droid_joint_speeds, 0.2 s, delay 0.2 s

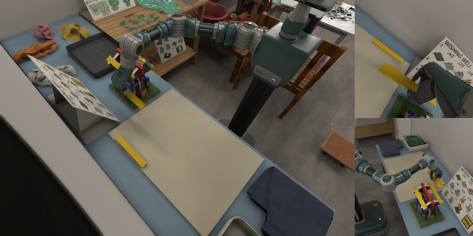R joints 84 62 -73 78 78 -74 14, 615 -388 188, -18 0 -98, 98 0 -18, 14, tips 15 26 124, 15 67 125, 7 44 72, -10 41 64, -21 40 58. Torso joints 637. Base. Camera 902 149 835, -44 -36 -82, -69 72 6

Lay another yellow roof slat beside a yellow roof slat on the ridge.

[0.28, 0.15, 0.14, -0.48, 0.06, -0.58, -0.64, 0.89, 0.000, 0.000, 0.000, 0.000, 0.000, 0.000, 0.000, 0.000, 0.000, 0.000, 0.000, 0.000, 0.000, 0.000, 0.000, 0.000, 0.000, 0.000, 0.00]
